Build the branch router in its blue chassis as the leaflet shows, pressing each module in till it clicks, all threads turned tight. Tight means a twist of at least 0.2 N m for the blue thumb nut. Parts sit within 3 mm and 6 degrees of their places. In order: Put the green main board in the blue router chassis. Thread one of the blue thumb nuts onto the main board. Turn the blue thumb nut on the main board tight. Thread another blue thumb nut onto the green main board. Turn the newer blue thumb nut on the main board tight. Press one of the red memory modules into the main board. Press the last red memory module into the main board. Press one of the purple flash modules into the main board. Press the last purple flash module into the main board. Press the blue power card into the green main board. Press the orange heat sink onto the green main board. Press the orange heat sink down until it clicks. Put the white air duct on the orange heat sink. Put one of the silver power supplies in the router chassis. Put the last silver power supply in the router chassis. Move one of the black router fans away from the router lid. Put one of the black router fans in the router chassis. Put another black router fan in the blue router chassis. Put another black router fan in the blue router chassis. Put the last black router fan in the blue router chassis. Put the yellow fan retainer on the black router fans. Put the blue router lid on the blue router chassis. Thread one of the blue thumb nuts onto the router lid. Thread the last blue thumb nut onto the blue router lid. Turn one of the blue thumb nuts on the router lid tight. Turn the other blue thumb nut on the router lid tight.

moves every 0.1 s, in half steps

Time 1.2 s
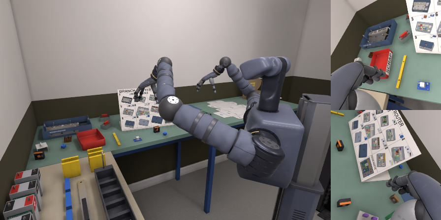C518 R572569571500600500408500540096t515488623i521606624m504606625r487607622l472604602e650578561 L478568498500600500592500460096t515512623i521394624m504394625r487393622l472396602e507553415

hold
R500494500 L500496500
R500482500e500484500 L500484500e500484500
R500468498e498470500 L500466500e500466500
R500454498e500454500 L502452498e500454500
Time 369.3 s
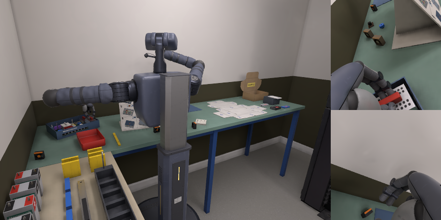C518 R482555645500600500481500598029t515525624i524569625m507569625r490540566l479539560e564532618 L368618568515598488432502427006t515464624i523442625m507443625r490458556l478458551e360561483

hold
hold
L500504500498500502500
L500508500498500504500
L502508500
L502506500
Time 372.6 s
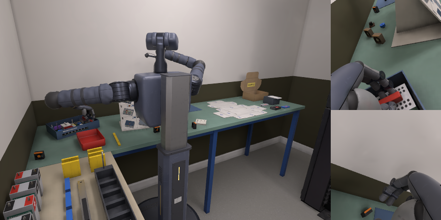C518 R483555644499600500481500598029t515525624i524569625m507569625r490540566l479539560e564532618 L367624568522597490432508427005t516463624i526443625m507443624r490457556l478458551e360565485

L500538498
L500526498t506457474i498522489l501500500
L500514498
L500502500
L500492498
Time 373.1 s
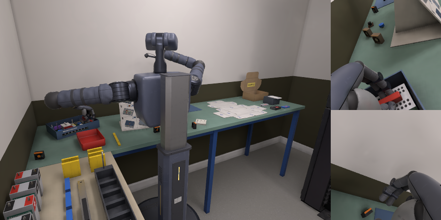C518 R482555645500600500482500598029t515525624i524569625m507569625r490540566l479539560e564532618 L367624568522597489432507427005t516463623i523443625m507443624r490457556l478458551e360565484

L502492498
L502492498
hold
hold
Lt504466483i497517492m498517491
Lt501488496i499506498m499506498
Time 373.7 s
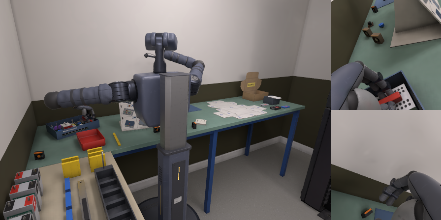C518 R482555645500600500482500598029t515525624i524569625m507569625r490540566l479539560e564532618 L368624568522597489432507427005t515463623i521443625m504443625r490457556l478458551e360565484

Lt500501500i501499500m501499500
Lt502502500i501498500m503498500
L500496500t501503499i501497499m501497499
Li500497500
L500498500t500502500m501498500
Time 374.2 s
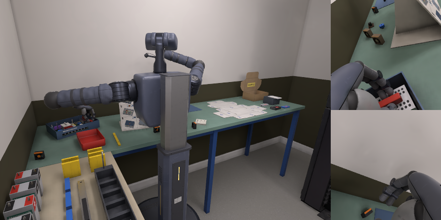C518 R482555645500600500481500598029t515525624i524569625m507569625r490540566l479539560e564532618 L368623568522597489432507427013t516467623i523439625m507439625r490457556l478458551e360564484

L502484502500494502500i500499500m500499500r500502502l500501502
L504468502500488504500r500501503l500501503
L508458505497478508500t499501500i501500500m499499500r500502507l501502506
L512458507497472510500t499500501r500500505l500501504
L510468507499474508500r500501503
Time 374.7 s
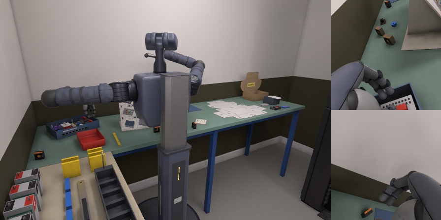C518 R482555645500600500481500598029t515525624i524569625m507569625r490540566l479539560e564532618 L369614569518598491445502416016t515469624i524438625m506438625r490458562l478460556e360561479

L506480504500480506500r500500502l500500502e501482480
L502490502r500500502
Lr500500502
Lr500500502l501500502
Lr500501501
Lr500501501
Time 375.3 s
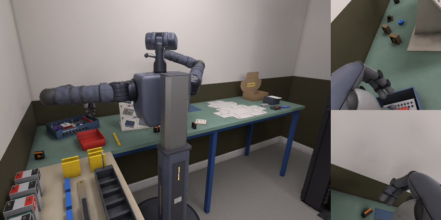C518 R482555645500600500481500598029t515525624i524569625m507569625r490540566l479539560e564532618 L369613569517598492451501413015t515468625i524438625m506438625r490459565l479460559e360559477

Rt500496501i500505501m499496498 Lr500501501
Rt499485502i497517502m499483486
Rt499472501i494529500m499476469
Rt500469498i494529497m500479460
Rt500477497i494520496m501492468
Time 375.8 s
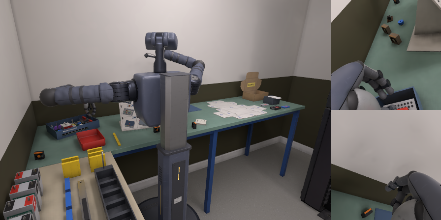C518 R482555645500600500481500598061t515496625i518600625m505543589r490540566l479539560e564532618 L369613569517598492450501413015t515468625i524438625m506438625r490460566l479460559e360559477

Rm501499480
Rt500495499i498503499
Rm500500495
R502504502500498500500t501503501i500496501
R509522513500484498500t500512502i500488502
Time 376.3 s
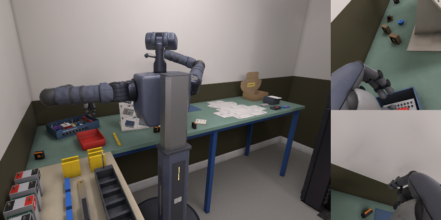C518 R482556645500600500480500598069t515489624i515603624m506544574r490540566l479539560e564532618 L369613569517598492450501413015t515468625i524438625m506438625r490460566l479460559e360559477

R518546525498468496500t500513501
R529576540495448492500t500512500i500486500
R537596553493434489500t500509499i500489500
R540606559491426491500t500511500i500489500e551554485
R540606559491426491500t500514500i500488500
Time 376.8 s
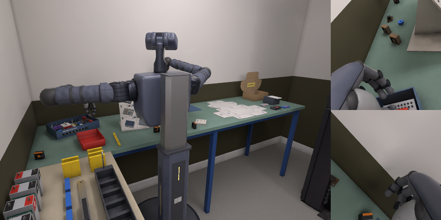C518 R491579657509599496432509573040t515509624i515584626m506544574r490540566l479539560e576545616 L370613570517598492450501413015t515468625i524438625m506438625r490460566l479460559e360559477

R537598553490432493500t500513500i500488500
R531586546490440495500t500510500i500488500
R524564536492454495500t500509500i500495500 L500500500
R516542525494468498500t500499500
R507520511498484498500t500502499i500494499r500500499l500500499
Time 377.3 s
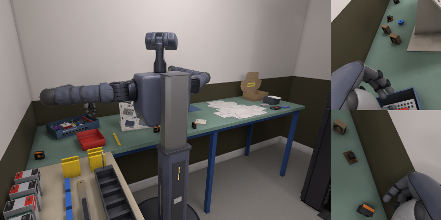C518 R498597667516599493408517536022t515521624i515572625m506544574r490540566l479539560e576554617 L370613570517598492451501413015t515468625i524438625m506438625r490460566l479460559e360559477

Rt500502500i500497500l501500500
Rt500504499i500497499l500500499
R500498500500500500500t501509499i501493499m500500498r500500498l500500498
Rt500501500i500499500m500500501r500500501l500500501
Rt500504500i500495500m500500499r500500499l501500500
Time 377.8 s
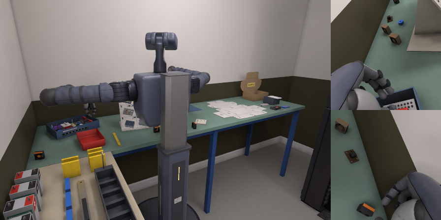C518 R498597667516598494408517536013t516527624i516566625m506544573r490540565l479539559e576554617 L370613570517598492450501413015t515468625i524438625m506438625r490460566l479460559e360559477

R500504502t499497501i499504501m500500502r500500501l500500501
R495520512500498500500m500500501
R490538523500496500500
R491548519t500499500
R495550512e494514502
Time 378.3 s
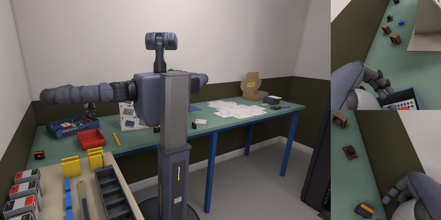C518 R496605671516598494408518534016t515525624i515569626m506544574r490540566l478539559e573557618 L369613570517598492450501413015t515468625i524438625m506438625r490460566l479460559e360559477

R498550502e498514500
R500546500e498516500
R500548498e500518498
R500548500e500518498
R500550500e498518500
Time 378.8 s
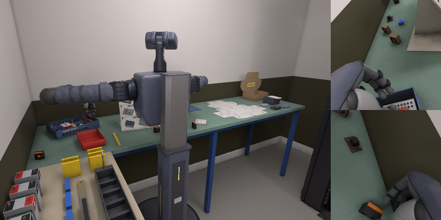C518 R496618671516598494408517534017t515524624i515569626m506544574r490540566l478539559e572561618 L370613569517598492450501413015t515468625i524438625m506438625r490460566l479460559e360558477

R502548500e498516500
R500542500
R500534500
R500522500
hold
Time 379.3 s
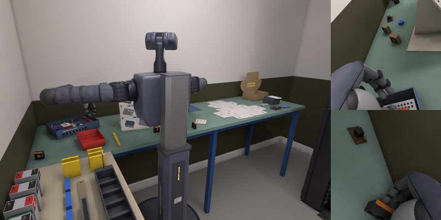C518 R496627671516598494408517534017t515524624i515569626m506544574r490540566l478539559e571565618 L370612570517598492450501413015t515468625i524438625m506438625r490460566l479460559e360559477

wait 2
Rt500505500i500495500
hold
Rt500505500i500494500
Rt500504500i500494500
Rt500504500i500494500
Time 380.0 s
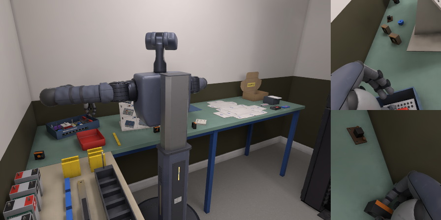C518 R496627671516598494408517534009t515529625i515563626m506544574r490540566l478539559e571565618 L370613569517598492450501413015t515468625i524438625m506438625r490460566l479460559e360559477

Rt500502499i500497499
Rt500506498i501493497m500500498r500500499l500500499
Rt501510497i502490496m500500497r500500497l501500497
R503488492
R503466482t501510497m500500497r500500497l501501497
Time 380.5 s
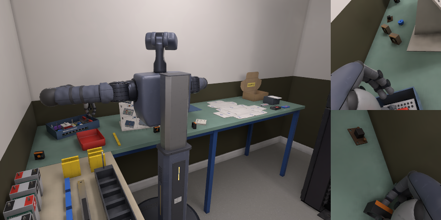C518 R496625670516598494408517534007t515530624i516561625m506544572r490540563l479539557e572564618 L370613570517598492450501413015t515468625i524438625m506438625r490460566l479460559e360559477

R501450480m500500497r500500497l501501498
R501446484m500500497l501501498
R501460490m500500497r500500497l500500498
R500480498
R500496500t501509498m500500497r500501497l500500498
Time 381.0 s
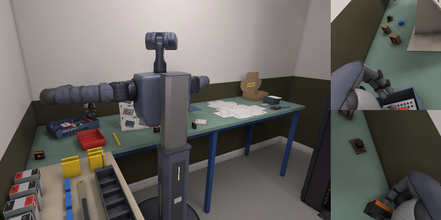C518 R497616667516598494408517534007t515531624i516561625m506544568r490540559l479540554e575561617 L370613569517598492450501413015t515468625i524438625m506438625r490460566l479460559e360559477

hold
Rm500500497r500501498l500501498
R510492495500496500500
R527482484500490502500m500501497r499501499
R554478469500482502500
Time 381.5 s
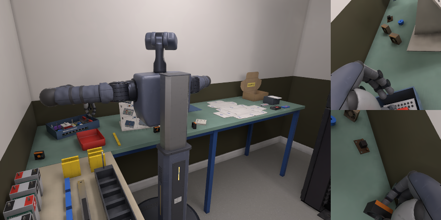C518 R500613665516599495406517529007t515530624i516561625m507545563r490542557l479541551e578560616 L369613570517598492450501413015t515468625i524438625m506438625r490460566l479460559e360559477

R585486453500472504500
R604494443500464504500r500501499l500501499e586490443
R610498439498462504500e584488435
R610500439498462504500e577488433
R610500437500460504500
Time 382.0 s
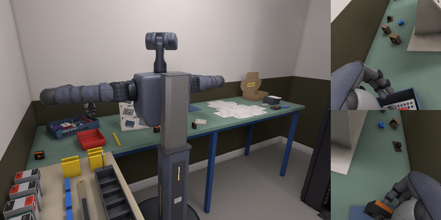C518 R528612651513599500401513498008t515530624i516561625m507545563r490542556l478542551e599558601 L370612570517598492450501413015t515468625i524438625m506438625r490460566l479460559e360559477

R612500437500460502500
R612500437500460502500
R612502437498462502500
R612500439500462500500
R610502439500460500500
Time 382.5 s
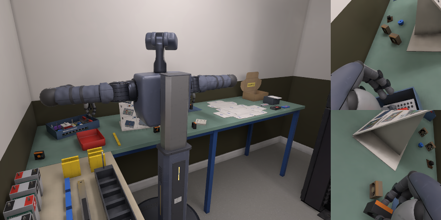C518 R558612635511599506408512463008t515530624i516561625m507545563r490542556l478542551e614553581 L370613570517598492450501413015t515468625i524438625m506438625r490460566l479460559e360559477

R608506439500462500500
R598520446500466500500e524488441
R581538455500472498500
R554548471500480498500
R525548488
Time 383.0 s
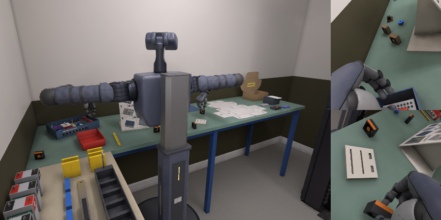C518 R579620623509599509420513441008t515530624i516561625m507545563r490542556l478542551e620550567 L370612569517598492450501413015t515468625i524438625m506438625r490460566l479460559e360559477

R506534496
hold
R500502500
hold
hold
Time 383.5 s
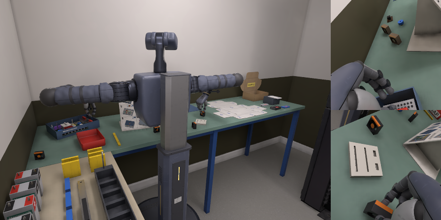C518 R579623623509599509420513441008t515530624i516561625m507545563r490542556l478542551e619550568 L370612569517598492450501413015t515468625i524438625m506438625r490460566l479460559e360559477

R500508500
R500514500498500500500t502510498r500501500
R498518500
R498516502
R500510500
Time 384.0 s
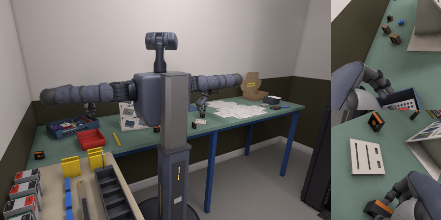C518 R579627623509599508420512441007t516531624i516561625m507545563r490543556l478542550e619550569 L370613570517598492450501413015t515468625i524438625m506438625r490460566l479460559e360559477

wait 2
R500502500
Rt501507498i501493498
Rt500502499i500498499
Rt500499500i500501500
Rt500498500i500502500
Rt500497500i500503500
Rt500496500i500504500
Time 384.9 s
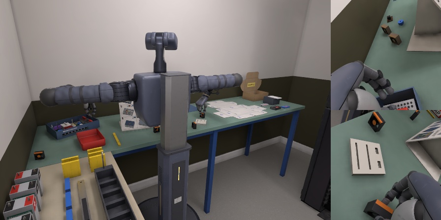C518 R579627623509599508420512441011t516529624i516564625m507545563r490543556l478542550e619550569 L370613569517598492450501413015t515468625i524438625m506438625r490460566l479460559e360559477

Rt500495500i500505500m500499505r500498503l500498504
Rm500499506r500499503l500499503
Rm500500506r500498506l501498506
Ri499501500m500500506l501499503
R500498500i499501500m500500505l500500502
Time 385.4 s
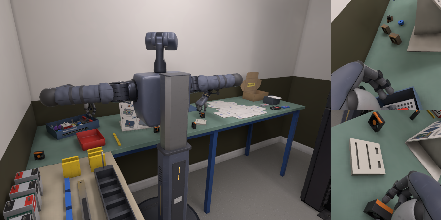C518 R579627623509599508420512441018t515524624i516569625m507544570r490541562l479539556e619550569 L370613569517598492450501413015t515468625i524438625m506438625r490460566l479460559e360559477

R500484500m500500502r500500502l500500502
R498468498m500500502r500500502
R498456498r500500502
R498454498r500500502l500500502
R498460498
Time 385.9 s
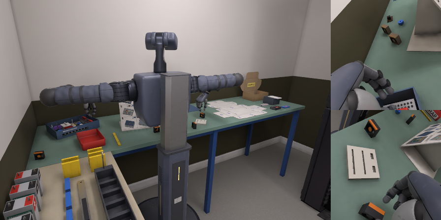C518 R578619623509599508420512441018t515524624i515570625m507544573r490541565l478539558e620549567 L370613569517598492450501413015t515468625i524438625m506438625r490460566l479460559e360559477

R498470498
R498484498r500499501l501500501
R500496500
hold
hold
